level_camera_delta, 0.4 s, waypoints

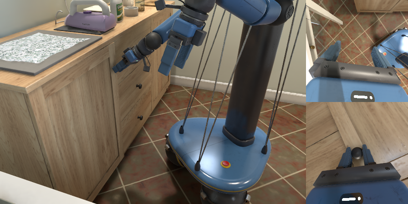R -170 471 1085, -76 64 10, -36 -29 -89, 34. L 52 257 611, -33 94 -3, 46 19 87, 94. Camera 702, 0 52 86, 100 0 0

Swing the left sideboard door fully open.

R553500474499513500466 L501499500500500500500
